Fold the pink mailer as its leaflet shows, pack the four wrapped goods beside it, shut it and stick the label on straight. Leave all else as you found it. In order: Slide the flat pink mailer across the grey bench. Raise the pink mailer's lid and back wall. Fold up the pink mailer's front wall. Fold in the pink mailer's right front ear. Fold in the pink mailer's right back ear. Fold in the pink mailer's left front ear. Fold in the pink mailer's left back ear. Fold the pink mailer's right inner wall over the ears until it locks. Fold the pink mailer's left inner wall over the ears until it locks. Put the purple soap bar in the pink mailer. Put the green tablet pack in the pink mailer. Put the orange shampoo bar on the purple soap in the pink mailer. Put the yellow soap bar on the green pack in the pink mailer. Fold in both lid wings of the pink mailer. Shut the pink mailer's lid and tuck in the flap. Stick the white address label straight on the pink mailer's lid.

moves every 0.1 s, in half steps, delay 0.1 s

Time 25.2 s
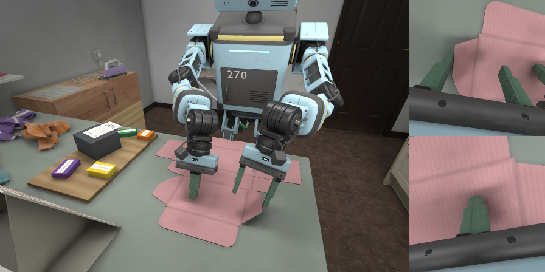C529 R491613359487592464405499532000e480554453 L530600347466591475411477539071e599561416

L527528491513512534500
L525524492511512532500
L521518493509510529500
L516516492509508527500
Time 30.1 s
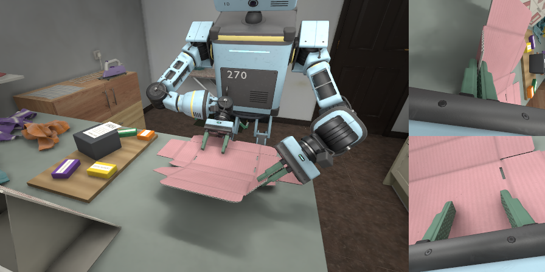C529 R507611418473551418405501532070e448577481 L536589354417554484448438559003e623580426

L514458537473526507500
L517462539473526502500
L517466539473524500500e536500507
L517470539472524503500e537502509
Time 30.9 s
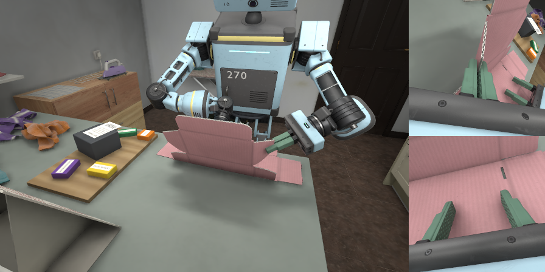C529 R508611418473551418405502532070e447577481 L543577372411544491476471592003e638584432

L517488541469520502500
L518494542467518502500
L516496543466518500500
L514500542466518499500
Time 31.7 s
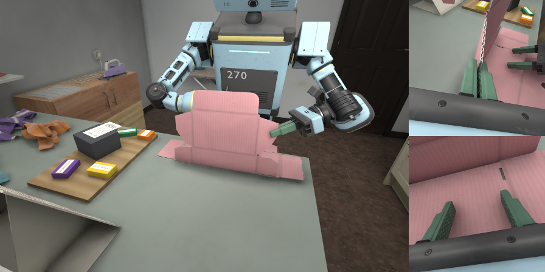C529 R508611417474551418405503532070e447577481 L550576388408539493499516599003e649588442

L507514535469520502500
L507516535466520500500
L507520534466518499500
L506522532466514499500
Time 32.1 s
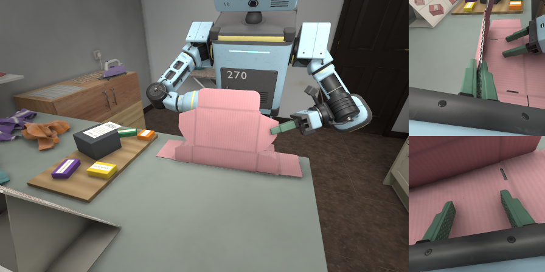C529 R508611418473551418405501532070e447577481 L553579397407536498514542590004e655591449

R495534504 L506526530466514499500
L505528528464514499500
L505530528463512497500
L505530522470510497500
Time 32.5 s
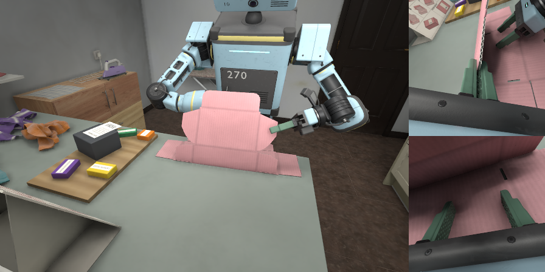C529 R508611418473551418405501532070e448577481 L555582403406535498521561576004e658592454

L501522510482506497500
L500516500
hold
hold
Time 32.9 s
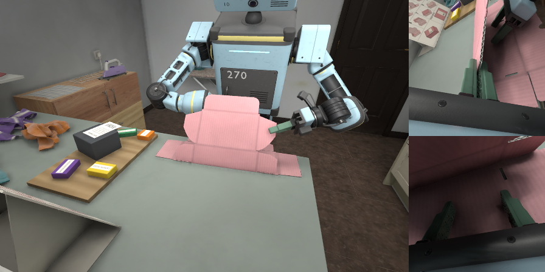C529 R508611418473551418405500532070e448577481 L556585407406535497525572565003e660593458

L495504485510506484490
L493496477516512472500
L491492473516514465500
L491490473515512463500
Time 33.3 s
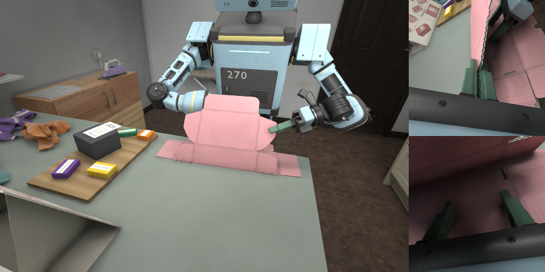C529 R508611418473551418405500532070e448577481 L556584405410543505535565567002e658589450

L491492471517508463500
L491494467520502464500
L492496456524494469500
L490498451529486472500
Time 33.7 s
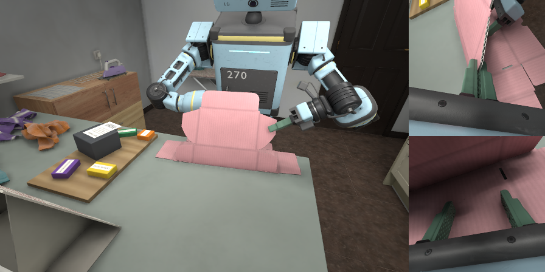C529 R508611418473551418405500532070e448577481 L554580401421558521554547570002e649581435

L489500447531482471500
L488500449531482471500
L489502453531480471500
L488506458529478472500
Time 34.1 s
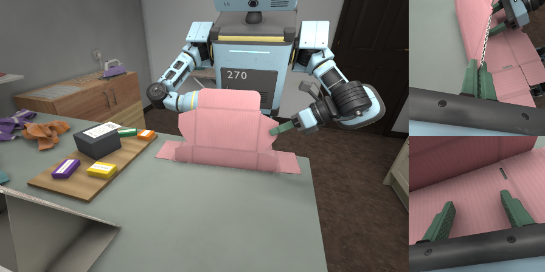C529 R508611418473551418405501532070e447577481 L552577390428561532552518583002e638574424

L489510461527476472500
L490512463527476472500
L491512465527476472500
L491512465527478472500
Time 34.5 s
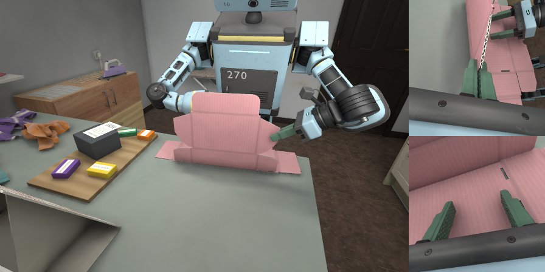C529 R508611418473551418405502532070e447577481 L550578382430562534539493592002e632570421

L493512465527480472500
L494514468525482473528
L498510480515488480500
L509506489504496488500
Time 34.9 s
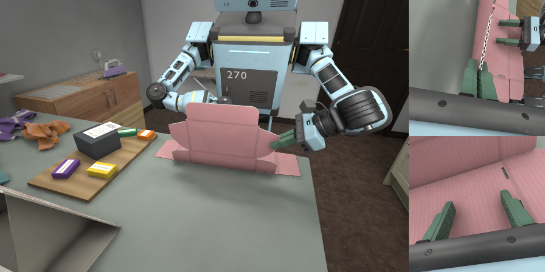C529 R507611418473551418405501532070e447577481 L549579377432564536524473593010e627567418

L549504484
L585504483
L581504516494500496500
L553506554489502493525
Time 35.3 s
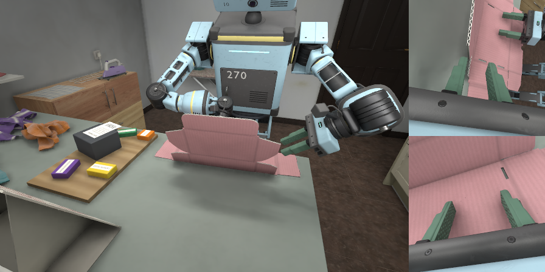C529 R507611418473551418405501532070e448577481 L559580374435567536521470593030e631565418

L516514575487502492500
L482522575484502490500
L447536562482504489500e504518513
R497528503512500498460 L421546547481504487500
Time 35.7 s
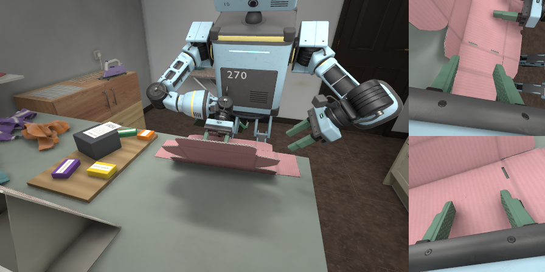C529 R508611418473551418405501532070e447577481 L564582388439574530520478595055e644571425

R499502509514498498460 L409550538481504487500
R504476518518498496460 L409552536482502489500
R512472532525496492460e493484492 L408552534482502491500
R523488551532494488463e497490497 L409552532484502490500
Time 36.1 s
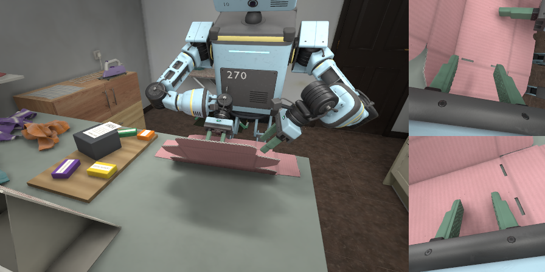C529 R508610420474557422405500531037e447576481 L546593397448583520521490597055e636575424

R524506561535494486500e499502503 L412554527487502492500
R524510561535494486500e504506505 L418556525487502494500
R526510561536494488500e506510504 L445556518492502494500
R529508562534494489500e506510504 L471552509495500497500
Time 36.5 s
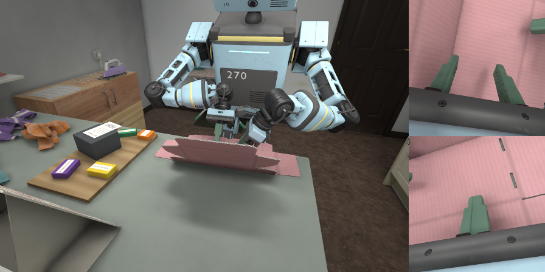C529 R513609432483576437404502527000e446576480 L527604403453588512522499597055e621579424

R527510565534494487500e506512504 L490554503
R527508563534494487500e503510503 L498550501
R525508563535494486500e500496494 L503538501
R523506558534494487500e496480487
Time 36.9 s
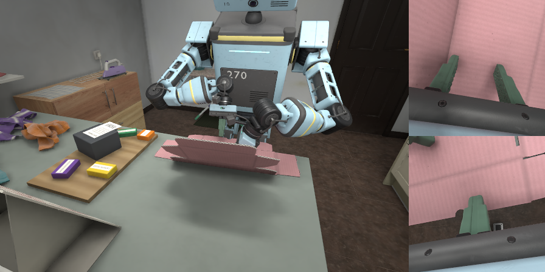C529 R519610447495592460403505523000e448577481 L523612404453588510523501597055e618582426

R513506534521496493500e496482489
Re498492494
hold
hold
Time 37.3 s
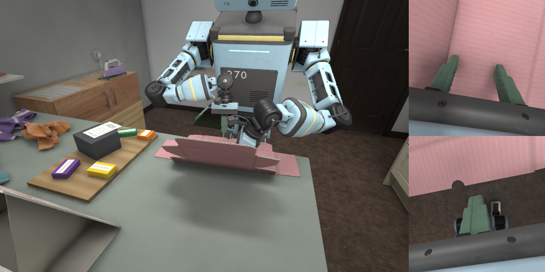C529 R522611454500596472403506521000e447575479 L523612404453587510523501597055e618582426

hold
hold
R498500494
R498500492
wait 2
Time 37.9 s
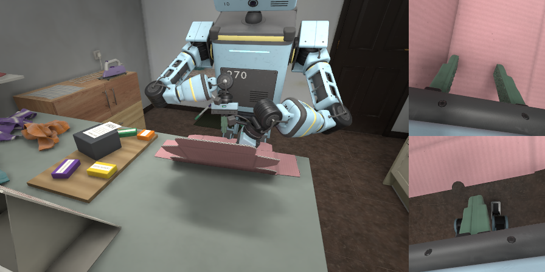C529 R522611453500596472403506521000e447575479 L523612404453587510523501597055e618582426

hold
R496514493
R492528488
R489534487
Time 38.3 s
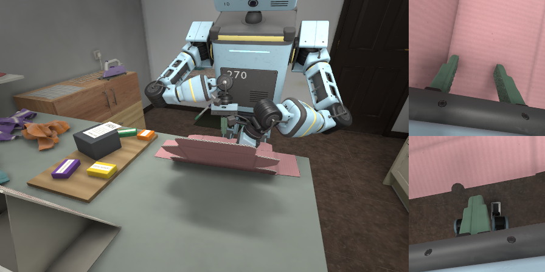C529 R521613453500596472403506521000e447575480 L523612404453587510523501597055e618582426

R491528486
R493516484
R494502483
R498484486497500499500
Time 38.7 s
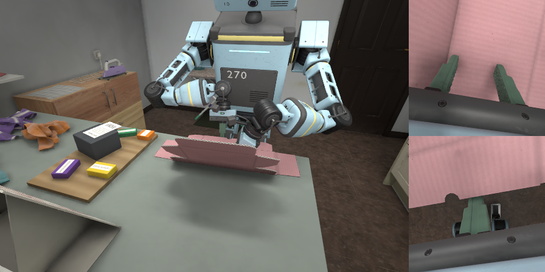C529 R520617450500596472402506521000e445576482 L523612404453587510523501597055e618582426

R499470490491500499500
R497460484483500499500
R494456477479498499500
R491454465472496499500e482476497
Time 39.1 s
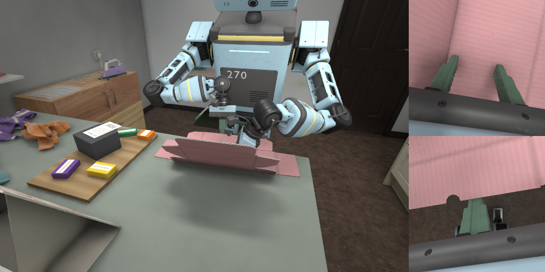C529 R520611449501594465402508520000e445575481 L523612404453587510523501597055e618582426

R490458455470496497500e479474501 L503538501
R486466446470496497500
R485478440473496496500
R484490438478496497500
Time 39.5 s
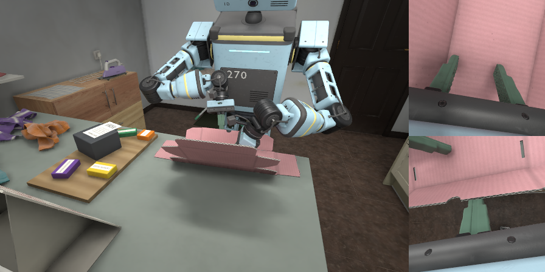C529 R517603439504584445402515514000e440570483 L523612404453587510522501597055e618582426

R485498440480496498500
R486504444487498500500
R485512448492500501500e494494500
R488518456
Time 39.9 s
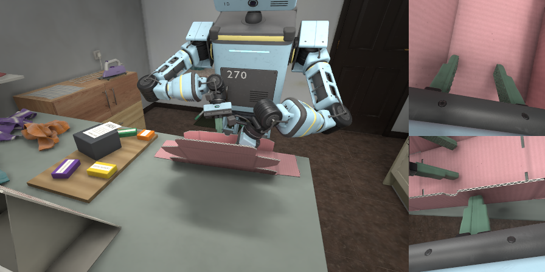C529 R515603430506578438402516511000e438569484 L523612404453587510522501597055e618582426

R491520467
R493514479
R496508489
hold
